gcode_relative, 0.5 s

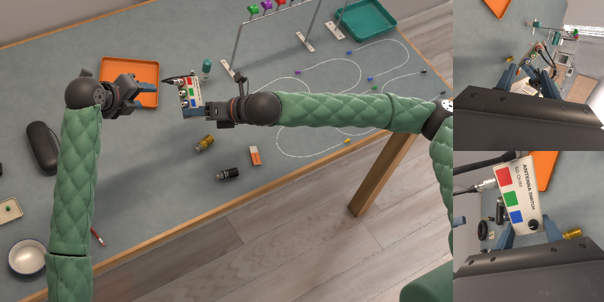R 872 -58 947, 68 43 -59, 3 -83 -56, 55. L 913 79 1054, 7 -81 -58, -9 -59 81, 50. Camera 75 701 2396, 37 -43 -82, -58 -80 16

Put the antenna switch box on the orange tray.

T1 G91 G1 X81.3 Y15.5 Z-6.9 A-10.5 B12.7 C-8.2 S44.8
T2 G91 G1 X-2.7 Y30.4 Z-0.4 A-0.6 B3.0 C2.0 S49.9
